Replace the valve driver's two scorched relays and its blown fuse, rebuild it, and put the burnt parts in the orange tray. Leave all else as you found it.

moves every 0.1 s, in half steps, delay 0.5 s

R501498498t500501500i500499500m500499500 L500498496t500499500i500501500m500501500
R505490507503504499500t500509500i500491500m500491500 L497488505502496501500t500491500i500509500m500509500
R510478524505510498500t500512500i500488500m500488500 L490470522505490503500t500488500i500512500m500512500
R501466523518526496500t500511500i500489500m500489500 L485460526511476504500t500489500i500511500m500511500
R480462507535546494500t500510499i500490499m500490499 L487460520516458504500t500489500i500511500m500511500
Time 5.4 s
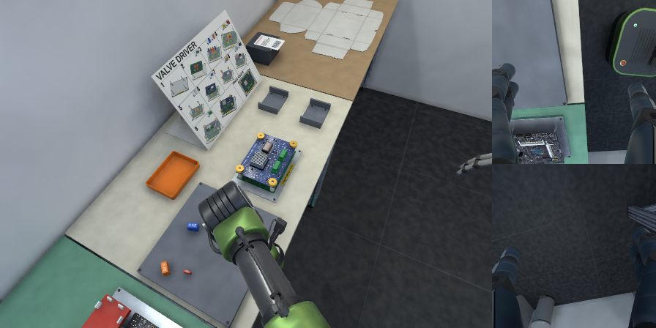C554 R656670354500600500421500562126t500425646i512574647m488574647e628607280 L500661293500600500579500438126t500575645i512426647m488426647e523577230

R453460481557572497500t500511500i500489500m500489500 L491464492517436503500t500489500i500511500m500511500
R433454460575592505500t500511500i500489500m500489500 L498466462514418499500t500489500i500511500m500511500
R420448451579604519500t500512500i500488500m500488500 L506470432511416497500t500489500i500511500m500511500
R413444447571608537500t500511500i500489500m500489500 L511478410507426495500t500489500i500511500m500511500
R409448449554602551500t500511500i500489500m500489500 L519488396503438495500t500489500i500511500m500511500
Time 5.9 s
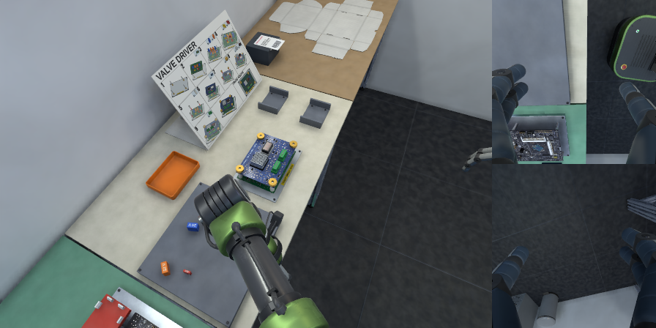C554 R657667357501600505426498568107t500437646i512561647m488561647e628606282 L498658297498600503583503444108t500563646i512438647m488438647e522577231

R404456451535592561500t500511500i500488500m500488500 L523494389497448494500t500489500i500511500m500511500
R402466454519576561500t500512500i500488500m500488500 L527498382493452492500t500489500i500512500m500512500
R399476455507560557500t500512500i500488500m500488500 L526500379493454492500t500488500i500512500m500512500
R400484458497546551500t500512500i500488500m500488500 L526500375492454493500t500488500i500512500m500512500
R400490458489536544500t500505500i500496500m500496500 L526500375489454491500t500488500i500512500m500512500
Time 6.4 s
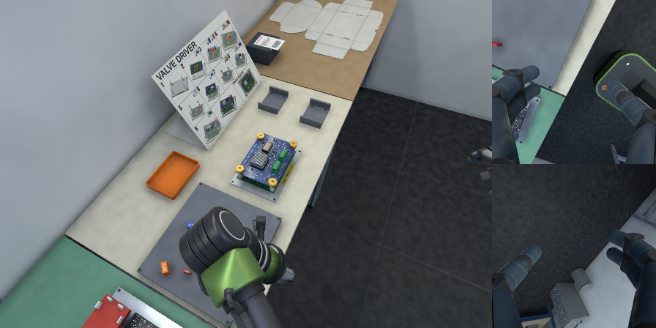C554 R643658351510588547481456588075t500454646i512545647m488545647e624610258 L498652288495599509599506491075t500547646i512454647m488454647e527594212

R400494458485530540500t500513497i500490498m500490498 L525498386490458494500t500488497i500509498m500509498
R400498458480526535500t500505500i500496500m500496500 L520500406491464495500t500496500i500504500m500504500
R401498460475526532500t500513496i500490497m500490497 L513500436497474498500t500489497i500508498m500508498
R400498462471526527500t500524490i500480494m500480494 L506500464t500481492i500516495m500516495
R399498464465528522500t500506499i500495499m500495499 Lt500495499i500504499m500504499
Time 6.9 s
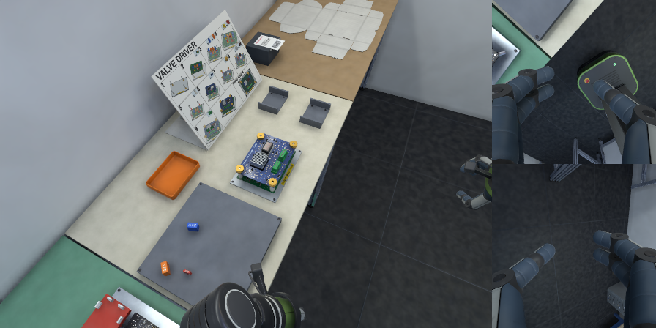C554 R624652343502585552539451578041t500470646i512529647m488529647e622610243 L503652265497600505597501524042t500530646i512471647m488471647e537606191

R399500464461528517500t500492503i500505502m500505502 Lt500508503i500496502m500496502
R399498464459530512500i500511504m500511504
R400500462458530506500 Lt500509503
R398498461459532500500
R398498461462532495500
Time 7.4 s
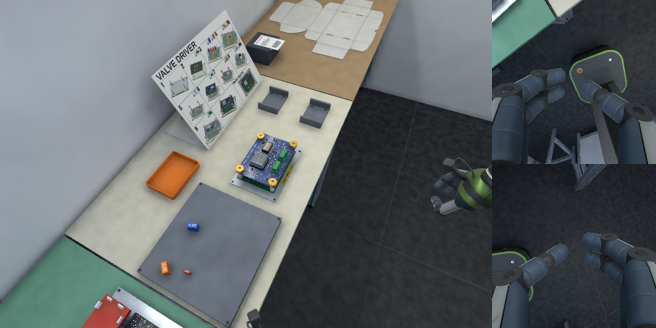C554 R604652334492592539563474573007t500490640i512514643m488514643e623610240 L506652250500600501590500543009t500512641i512485644m488485644e545609177

R396498460465532492500 Li500499500m500499500
R398498461473532492500
R396498460482534495500
R397498459490534497500
R398500457496534500500
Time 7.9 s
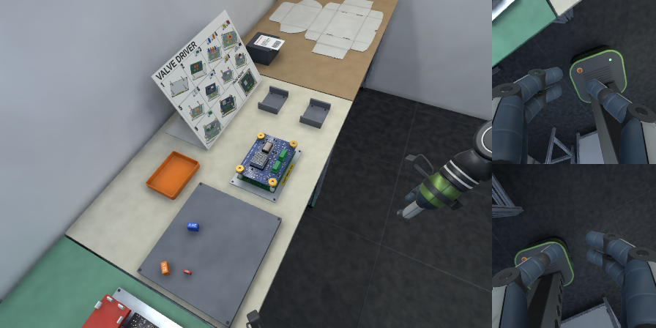C554 R584652327494599515578496562028t500477645i512522647m488522647e624610246 L506652250500600500590500544027t500523646i512478647m488478647e546609177

R400500458499534502500
R400500458501534503500
R400498458501534503500
R400498458501534503500
R400498458501532503500
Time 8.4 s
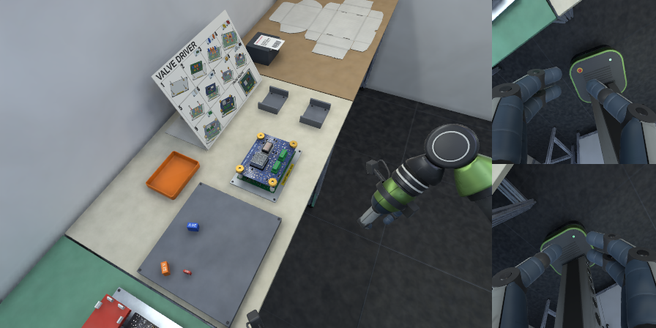C554 R564652319501600500590499543028t500477645i512522647m488522647e623611253 L506652250500600500590500543028t500523646i512478647m488478647e546609177

R400498458501532503500
R400498458501532503500
R400498458501534503500
R400498458502534501500
R400498458500534500500
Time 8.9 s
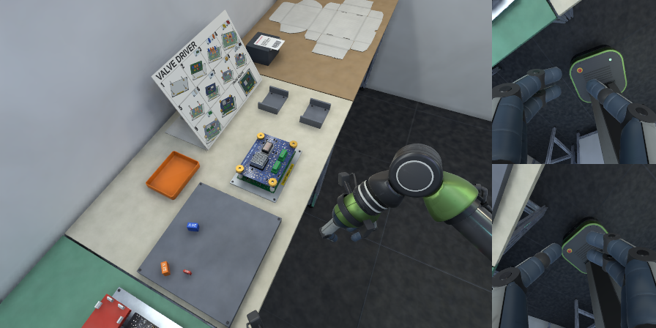C554 R544652310501600499598499522028t500477645i512522647m488522647e622610254 L506652250500600500590500543028t500523646i512478647m488478647e546609177

R398498457501534503500
R405498461501530503500
R419498464501526503500
R441498474499520502500
hold
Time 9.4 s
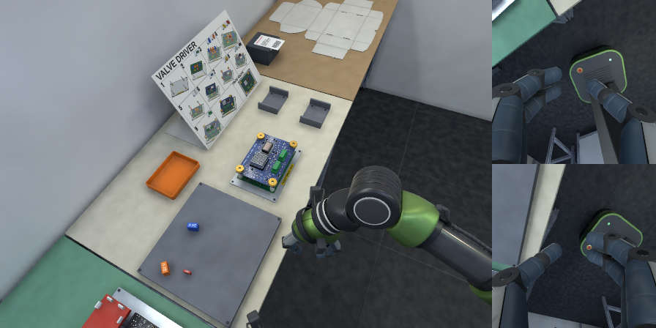C554 R524652302501600500600499499028t500477645i512522647m488522647e615610258 L506652250500600500590500543028t500523646i512478647m488478647e546609177

hold
R497498496
L503498499
L503498499
hold
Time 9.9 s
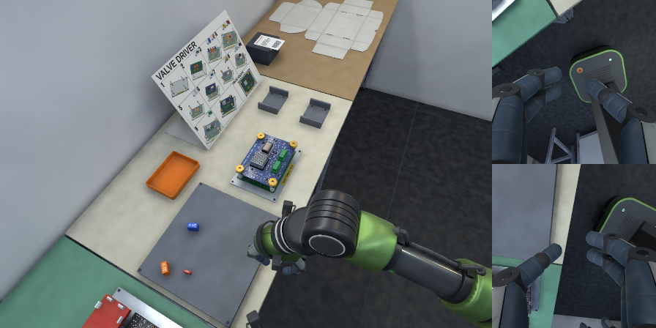C554 R507652296500600500598500480028t500477645i512522647m488522647e605608260 L506652250500600500590500543028t500523646i512478647m488478647e546609177

hold
R503498499
R505498498 L504498497
hold
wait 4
B502496501
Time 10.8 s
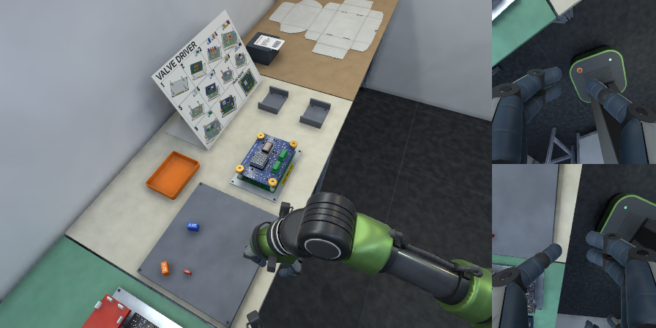C554 R506652295500600499598500479028t500477645i512522647m488522647e603608260 L506652250500600500590500544028t500523646i512478647m488478647e546610177

B505489502
B509481504
R503500506500500500500 B513474506
B517467508
B520460509
B522455510
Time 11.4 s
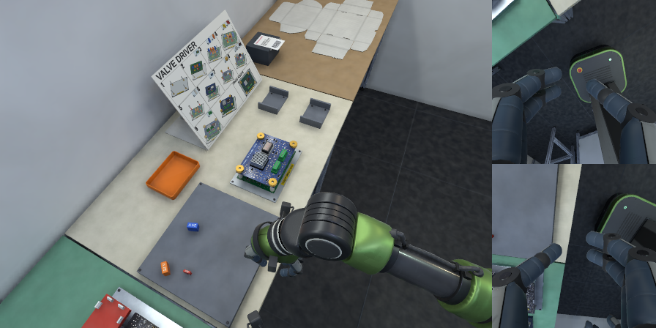C554 R507651296500600500598500479028t500477645i512522647m488522647e604608261 L506651250500600501590500544028t500523646i512478647m488478647e546610177

B525450511
B527445512
B530441514
B531438514
B532436514
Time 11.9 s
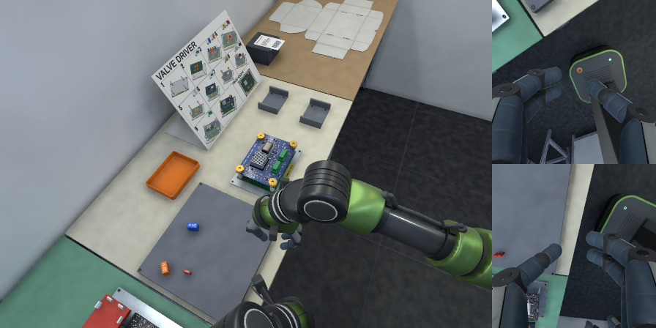C554 R508652312500600500598500482028t500477645i512522647m488522647e605608277 L509652266500600501589500546028t500523646i512478647m488478647e550609192

B532435515
B533435515
B533435515
B532436514
B531438514
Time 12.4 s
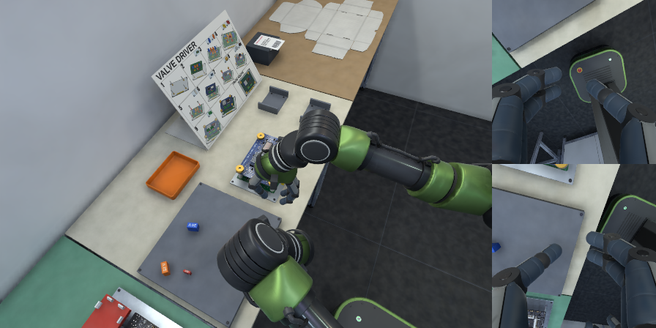C554 R509652340500600500599500486028t500477645i512522647m488522647e608608309 L512652294500600501587500550028t500523646i512478647m488478647e556610221

B530441513
B528445513
B525450512
B522455510
B519461508
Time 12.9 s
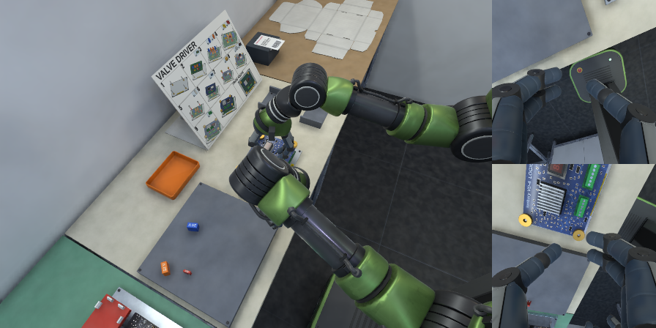C554 R508652372500600500600500492028t500477645i512522647m488522647e609608347 L514652327500600500584500555028t500523646i512478647m488478647e562610256

B516467507
B513474506
B509482505
B505489503
hold
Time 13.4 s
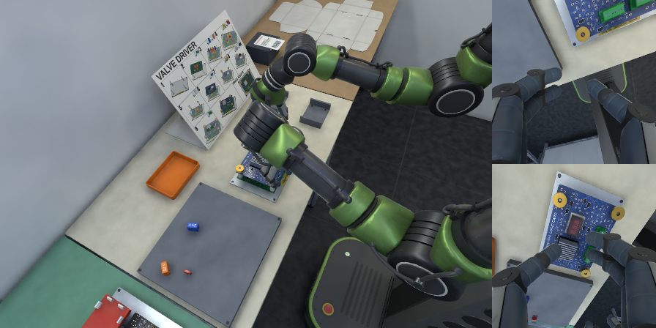C554 R507652398500600499600500496028t500477645i512522647m488522647e608608378 L514652353499600500581500558028t500523646i512478647m488478647e566610285

hold
L500498496500500500500
hold
hold
hold
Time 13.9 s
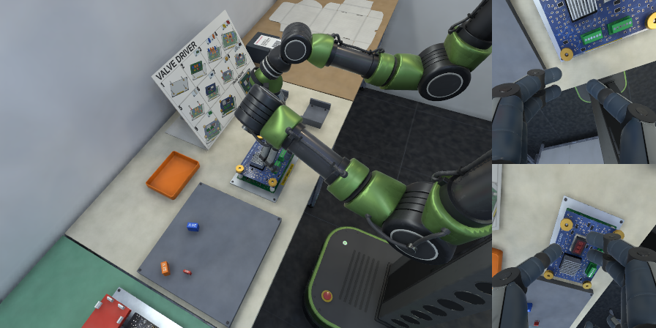C554 R506652408500600499600500498028t500477645i512522647m488522647e608608391 L514652363500600500580500560028t500523646i512478647m488478647e567610298

hold
hold
L504498497
hold
hold
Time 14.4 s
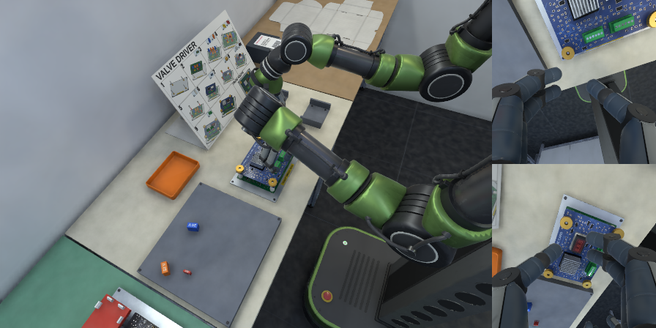C554 R506652407500600500600500498028t500477645i512522647m488522647e608608391 L514652362500600500580500560028t500523646i512478647m488478647e567609298

hold
R497520501 L497520501500510500500
R493542501 L493542501500518500500
R490562501 L488564500500528500500
R488574500500502500500 L487574499500532500500
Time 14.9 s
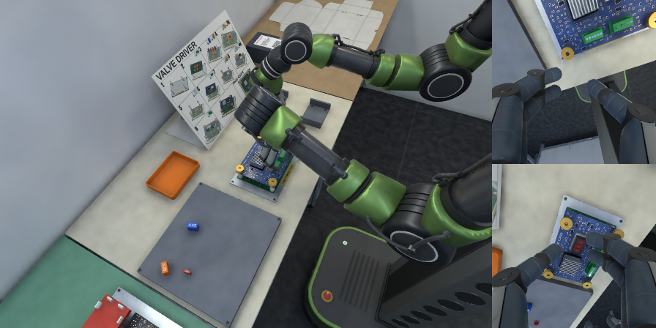C554 R506651407500600500600500498028t500477645i512522647m488522647e608608391 L514651362500600500580500560028t500523646i512478647m488478647e567610298

R488578500 L487580499500536500500
R488578500 L487580499500536500500
R490570501502502501500 L489570499500536500500
R493560501 L494558499500536500500
R496548500 L497546498500536500500
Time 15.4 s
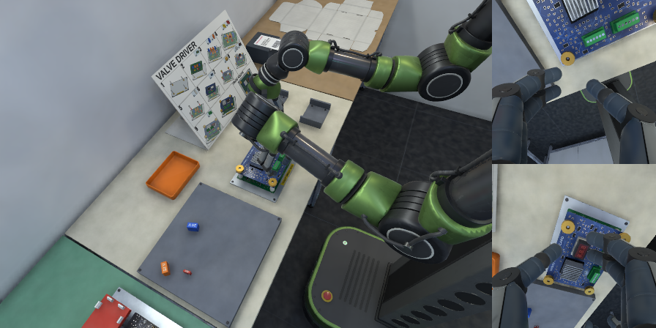C554 R505658407500600500600500498028t500477645i512522647m488522647e607608391 L513658363500600500586500551028t500523646i512478647m488478647e565609299

R498538499501502503500 L500538500500536500500
R501524498 L501524498500528500500
R503514499 L503512499
R503504499500500500500
hold
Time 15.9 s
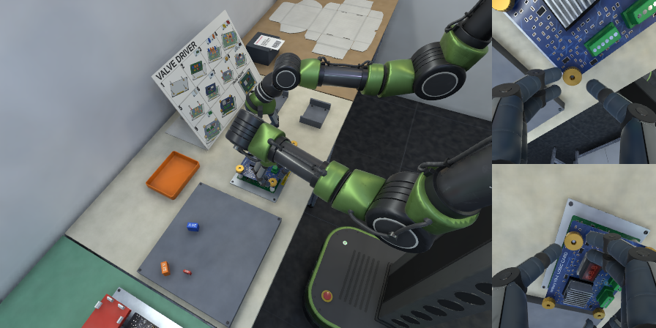C554 R502672408501600500600499496028t500477645i512522647m488522647e604607392 L510672363500600500596500529028t500523646i512478647m488478647e561608303

hold
hold
R501498498500498500500t500503500i500496500m500496500 L500498500502498501500t500495500i500505500m500505500
R501496498t500511500i500489500m500489500 L500496500502496501500t500491500i500508500m500508500
R501496498500496500500t500504499i500497499m500497499 L500496500501494503500t500495499i500504499m500504499
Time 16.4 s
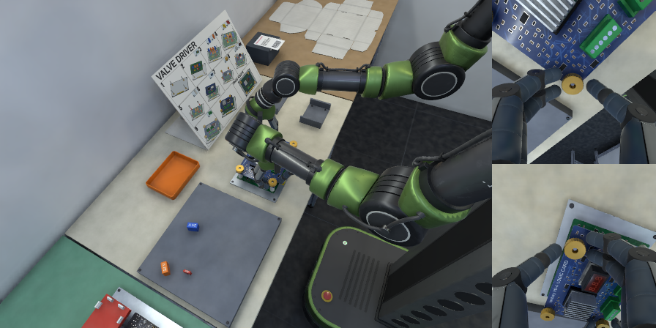C554 R502677408500600500600500496028t500477645i512522647m488522647e604607392 L510677363500600500599500515028t500523646i512478647m488478647e558607305

R501496498500488500500t500501500i500497500m500497500 L500496500499486502500t500497500i500503500m500503500
R503498499500458500500t500502499i500498499m500498499 L500498500499454502500t500497499i500502499m500502499
R504498497500422500500t500509497i500492498m500492498 L500498500500414500500t500490497i500507498m500507498
R501498498500392500500t500516494i500488496m500488496 L500498500502380501500t500484494i500511496m500511496
R502498497499374502500t500518492i500487495m500487495 L499498502502362501500t500480491i500513495m500513495
R502498497497366501500t500518493i500489496 L500498500502354501500t500482492i500510496m500513495
R502498497497364501500 L500498500502350501500m500513495
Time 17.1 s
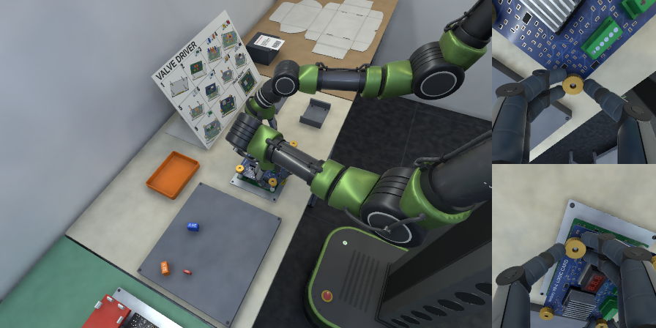C554 R502676408500600500600500498019t500482645i512517646m488517646e604607392 L510676363499600500598501518019t500519646i512483647m488483646e559607305

R504498497497362501500m500489496 L500498500502348501500
R504498497497362501500 L500498500503348502500
R504498497497368501500 L498498499503354502500
R504498497497376498500 L500496500503364502500
R504496497497404498500 L500496500504394505500
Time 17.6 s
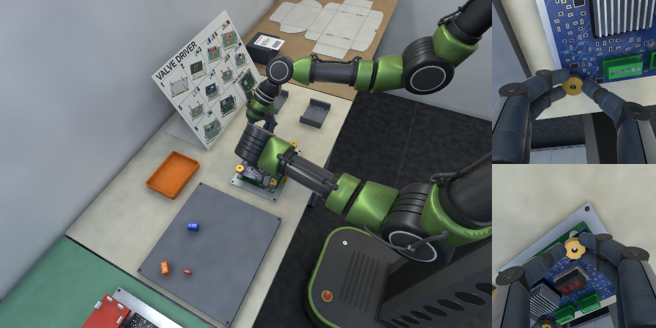C554 R502677407501600501580499560014t500483644i512514646m488514646e598605396 L510677363499600499561502579014t500517645i512487645m488485646e567610297

R503496499499440497500 L499496502504434505500
L499496502503468504500
R503498499 Lt500489496i500506498m500510497
R503498499500496500500
Lt500488496i500508498m500512496
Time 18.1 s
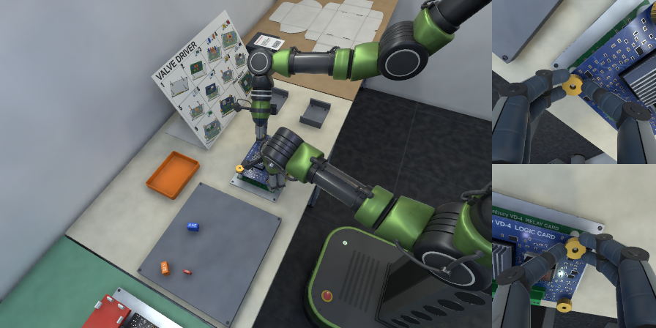C554 R502677407499600501502499600014t500484644i512514646m488514646e583598401 L509677363501600498466502594013t500516645i512487645m488485646e578611289

Lt500486495i500510497m500514495
Rt500515494 Lt500485494i500511496m500515494
R503496499500502500500t500507497i500494498m500494498 L500496500500502500500t500493497i500505498m500507497
R503496499500506500500t500499500i500501500m500501500 L502496501500506500500t500501500i500499500m500499500
R501492498500528500500t500498500i500502500m500502500 L503492499500532500500t500502500i500498500m500498500
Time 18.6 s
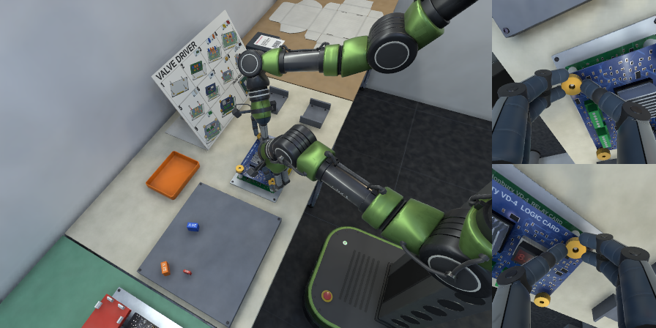C554 R502676407500600500476500597014t500484644i512514646m488515646e578595402 L509676363500600499440501580014t500516645i512486646m488484647e579610287

R501488498500560500500t500497500i500503500m500503500 L503488499500566500500t500503500i500497500m500498500
R500486500500592500500t500497500i500503500m500503500 L504486497500600500500t500504500i500497500m500497500
R503488499500614500500 L504488500500626500500
R503492499500626500500t500499500i500503500m500502500 L504492500503642499500
R503496499499632502500t500499500m500502500 L501496503503648499500
R501498498499636502500t500499501i500502500 L502498501503652499500t500501500i500499500
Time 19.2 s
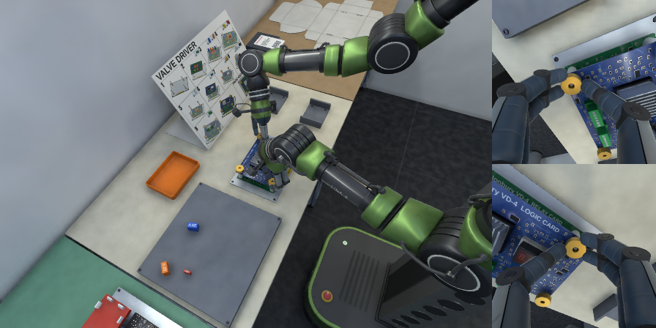C554 R502676407500600500479500598017t500482645i512516646m488517647e578595402 L509676363500600499444501583017t500517645i512484646m488482647e579610287

R501498498499636502500t500498501 L502498501503652499500i500498500
R501500498500636504500i500501500 L503500499501650498500t500501500
R501506498500632504500 L504506497499646497500
R498512499500618504500 L504512497497630496500t500501500
R497510498500580504500 L505510498497590496500
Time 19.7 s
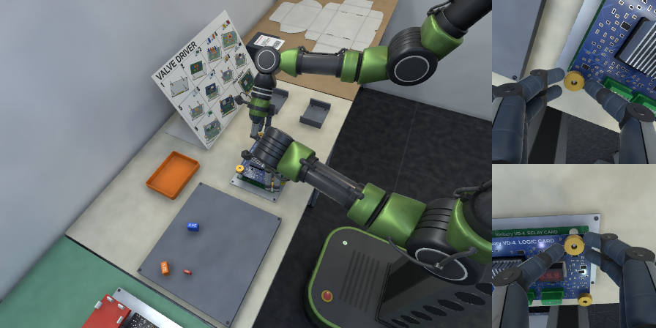C554 R502674407501600501550499587023t500480645i512520646m488520647e592603398 L510674363499600498520502598024t500521645i512481647m488479647e574610292

L503506499499550497500
hold
R503498499502506501500
hold
hold
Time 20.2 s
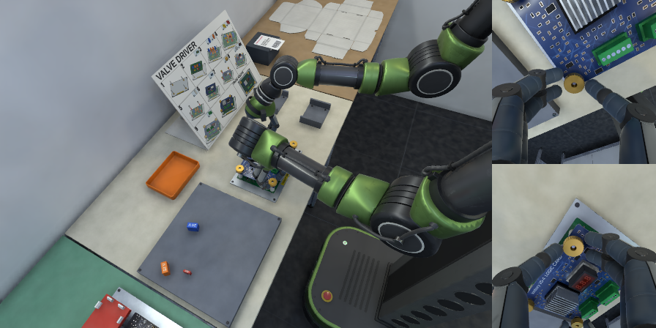C554 R502675408501600499599499514026t500478646i512521646m488521647e603607393 L510675363498600501593502536026t500522645i512479647m488479647e561608302

hold
R503500499501498498500t500505500i500495500m500495500 L504498497498498499500t500495500i500505500m500506500
R504500497501496498500i500490500 L504498497498496499500t500490500
R504500497501494498500t500505500i500495500m500495500 L504498497498494499500t500493500i500505500
R504500497500488500500t500505500i500495500m500495500 L503498499498486499500t500501500i500505500m500506500
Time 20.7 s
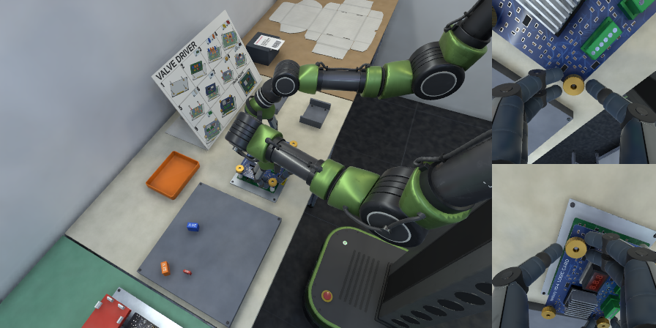C554 R502676408500600500600500495026t500478646i512521646m488521647e604607392 L510676363499600501599500515026t500522645i512479647m488479647e559607305

R504500497500458500500t500501500i500501500m500495500 L501498498500454500500t500497499i500503499m500503499
R504500497500422500500t500504498i500497499m500498499 L500500500500414500500t500490496i500507497m500508497
R502500497500392500500t500511496i500492497m500495498 L502500501500380500500t500482493i500510496m500511495
R501498498500374500500t500518492i500487495m500491496 L502498501500362500500t500481492i500512496m500512495
R501498498497366501500t500519492i500487495m500490496 L500498500500354500500i500511496
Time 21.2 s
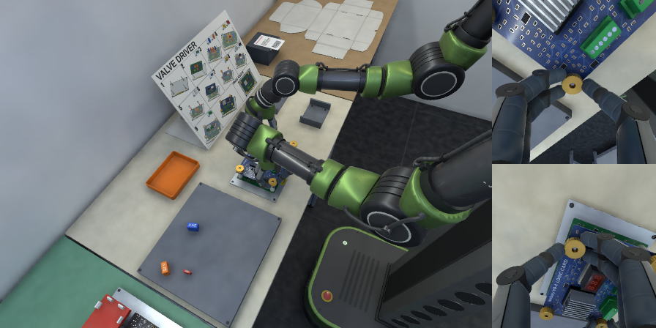C554 R502676408500600500600500497018t500481646i512516647m488516647e604607392 L510676363500600500599500517017t500517646i512483647m488483647e559607305

R502496497497362501500m500490496 L500498500502350501500
R504496497497362501500 L499498497502348501500
R504496497497364501500i500487495 L499498497503348502500
R504496497497368501500 L499498497503354502500
R504496497498376499500 L501498498503364504500
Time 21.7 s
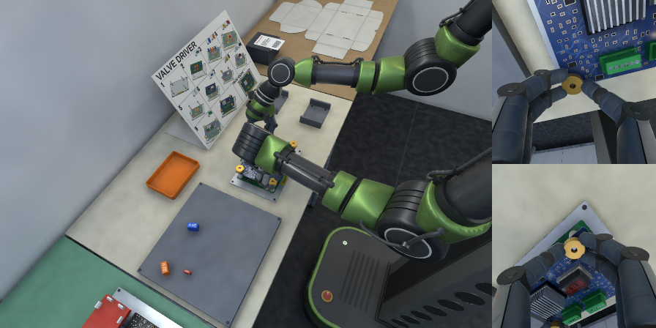C554 R502677407501600502585498553014t500483645i512514646m488513646e600606394 L510676363500600499569501573014t500516645i512485646m488486646e565609299

R504496497498402499500 L501496498503394504500
R504496497498440499500t500515494i500489496m500492497 L500496500503434504500
R504496497498472499500t500512496i500491497m500494498
hold
Rt500511496i500490496m500492497
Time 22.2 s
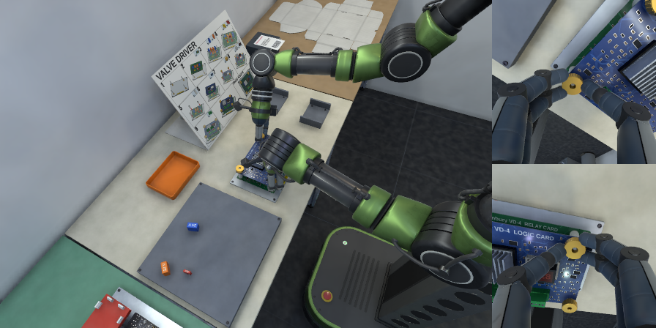C554 R502677407499600501510499600013t500483645i512514646m488513646e587600400 L510676363502600499474502597014t500516645i512485646m488486646e577611290

Rt500512496i500488496
Rt500513494m500490496 Lt500484494
R501496498500502500500t500506498i500494498m500495499 L501496498500502500500t500492497i500505498m500506498
R501494498500506500500t500499500i500501500m500501500 L503496499500506500500t500501500i500500501m500501500
R501490498500528500500t500498500i500502500m500502500 L503492499500530500500t500502500i500499500m500499500
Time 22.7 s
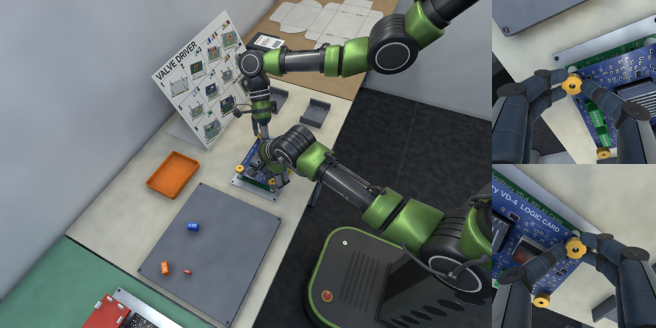C554 R502677407499600500475500597014t500484645i512515647m488514646e578595402 L509676363501600500441500580013t500516645i512485646m488485646e580610287

R501486498500560500500t500497500i500503500m500503500 L504488497500566500500t500503500i500498500m500497500
R501486498500592500500t500496500i500503500m500503500 L504486497500600500500t500503499i500497499m500496499
R503488499500614500500i500504500m500503500 L503488499502626501500t500503500m500496500
R503494499500626500500 L503492502503640499500t500502500
R502496501499632502500m500502500 L503496504503648499500m500499500
R500498500499636502500t500499500 L501496503503652499500i500499500m500499500
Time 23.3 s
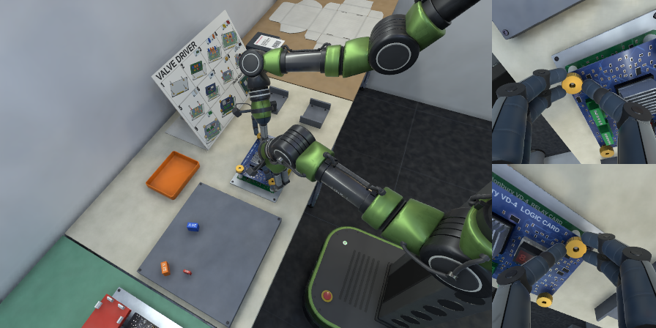C554 R502676407500600500482500598018t500482645i512517647m488517647e579595401 L510676363501600500447501585017t500518645i512483647m488484647e580610287

R500498500501636503500m500501500 L502498501503652499500m500499500
R501500498501636503500 L503500499501650498500t500501500i500499500
R501506498501632503500 L504508497499646497500m500499500
R499512497500618504500 L504512497499630497500
R497510498500580504500 L504510497499590497500
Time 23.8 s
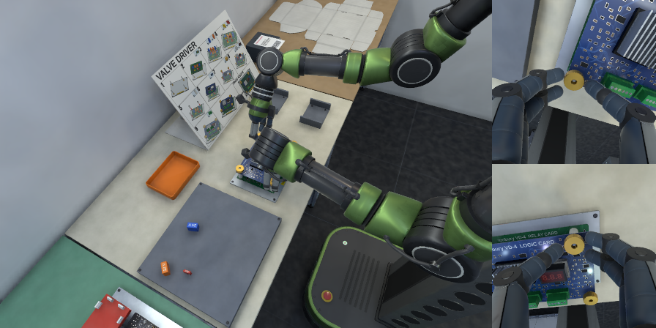C554 R502675407501600501557498582025t500479645i512521647m488520647e592603398 L510674363500600499530501595024t500521645i512480646m488480646e574610292

L503504499499550497500
R499500497501516503500
hold
hold
R503498499
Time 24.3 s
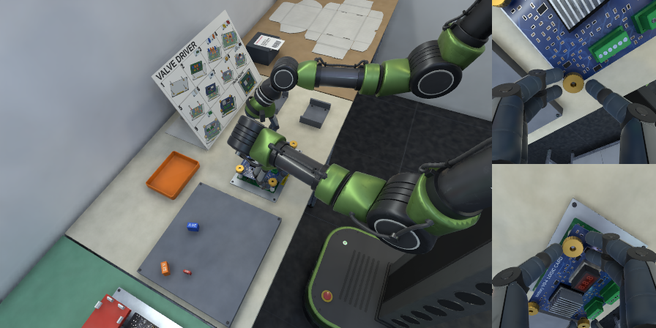C554 R502676408502600500600498508026t500478645i512522647m488521647e603607393 L510676363499600500596501529026t500522645i512479646m488479647e561608303

Rt500505500i500494500m500494500 Lt500495500i500505500m500505500
L501500498499498502500t500490500i500509500
R502498501502498501500t500505500i500494500 L501500498499496502500
R502498501502496501500t500500499i500493500m500494500 L501500498499494502500t500501500i500504500m500505500
R503498499502484501500t500504498i500495498m500496498 L501500498500482500500t500498499i500501500m500502500
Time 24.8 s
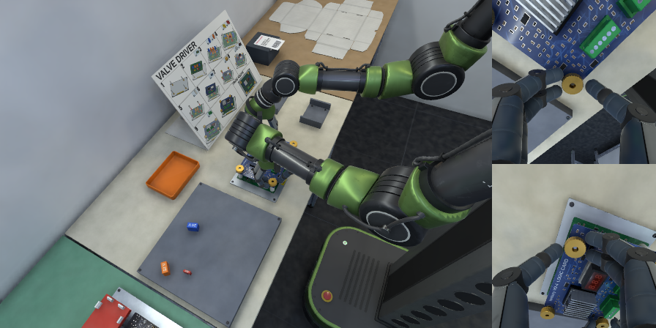C554 R502676407500600500600500496026t500478645i512522647m488521647e604607392 L510676363500600500599500515026t500522645i512479646m488479647e558607305

R503500499501450498500t500511496i500491496m500492497 L501502498500446500500t500491496i500506498m500506498
R503498499501416498500t500518493i500488494m500489495 L502500501500406500500t500483493i500510496m500510496
R503498499500388500500t500518493i500488495 L502500501500376500500t500481492i500512495m500512495
R504498497499372502500m500490496 L500498500500358500500t500483493
R504498497497366501500 L500498500502352501500i500512495
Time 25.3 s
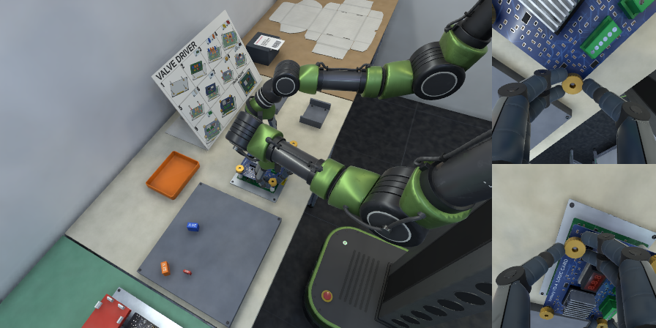C554 R502676408500600501600500497018t500481646i512516648m488515647e604607392 L510676363500600499599500517018t500519646i512484647m488483647e559607305

R504496497497362501500 L500498500502348501500
R504496497497362501500 L498498499502348501500i500511496
R504496497497362501500 L499498497502350501500
R504496497498370499500 L499498497503356502500
R504496497498378499500 L501498498503366504500
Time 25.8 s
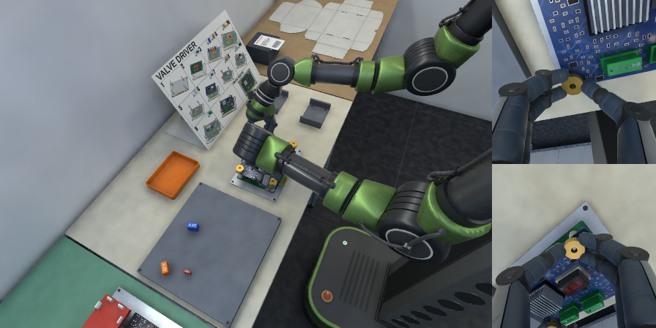C554 R502677407501600502583498555014t500483645i512514646m488513646e600606394 L510677363500600498566501575013t500516645i512486646m488485646e565609299

R504496497498410499500 L500498500504400505500
R504496497499446497500
R504496497499476497500 L500496500503474504500
Lt500487495i500508497m500508497
Rm500488495 Lt500489496i500507497m500507498
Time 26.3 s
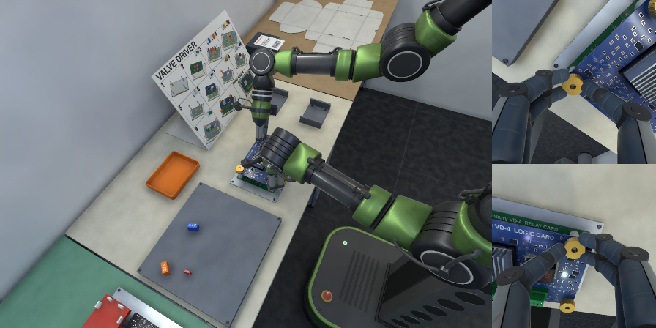C554 R502676407499600501507499600014t500483645i512514646m488513646e586600400 L510677363502600498471502596013t500517645i512486646m488486646e577611290

Li500508497
Rt500513495i500490496m500490496 Lt500491497i500507498m500506498
R503496499500502500500t500505498i500496499m500496499 L501496498500504500500t500496499i500503499m500503499
R503494499500508500500t500499500i500501500m500501500 L503496499500510500500t500501500i500499500m500500499
R503490499500534500500t500498500i500502500m500502500 L503492499500538500500t500502500i500498500m500498500
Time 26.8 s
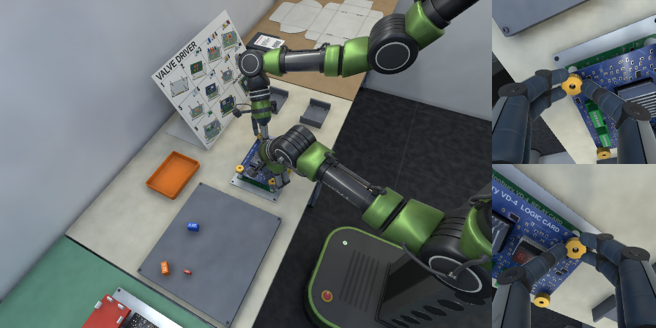C554 R502676407499600500475500597013t500484644i512515646m488514646e578595402 L509676363501600500441500580013t500516645i512486646m488485646e580610287

R503486499500566500500t500497500i500503500m500503500 L503488499500572500500t500503500i500497500m500497500
R503486499500598500500t500497500i500503500m500503500 L503486499500606500500t500503500i500497500m500497500
R503490499499618502500 L504488500500630500500
R501494498499628502500i500502500m500502500 L504494500503642499500
R500496500499634502500m500502500 L502496501503650499500
R500498500499636502500t500499501i500501500m500502500 L502496501503652499500i500498500m500499500
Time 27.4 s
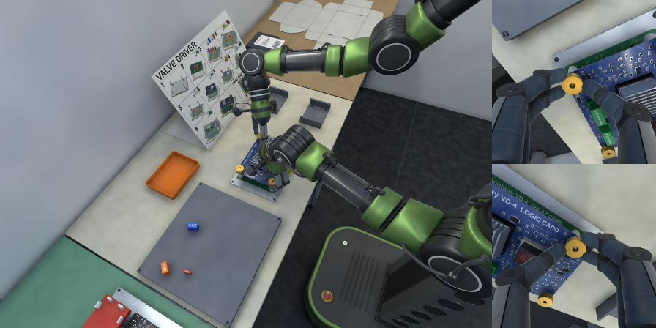C554 R502676407500600500484500599018t500482645i512517647m488517647e579596401 L509676363501600500449501586018t500518645i512483647m488482646e580610287

R500498500501636503500i500501500 L502496501501652498500t500501500
R501502498501634503500 L503502499501650498500m500499500
R501508498501630503500t500499500m500501500 L503508499499646497500
R499512497500610504500 L505512498499624497500t500501500
R497508498502574505500 L504508500497582496500
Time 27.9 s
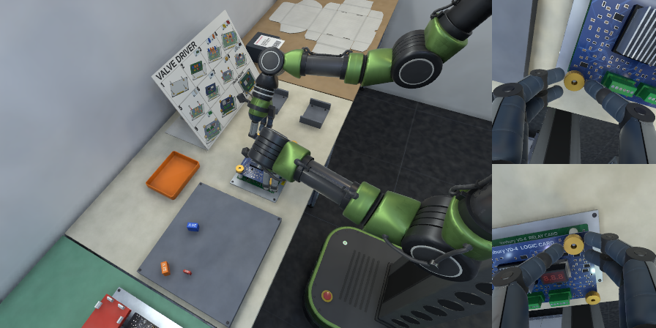C554 R502674408501600501561499580024t500479645i512520647m488520647e593603398 L510675363500600499534501594023t500521645i512481647m488480646e573610293

hold
L503500499
hold
hold
hold
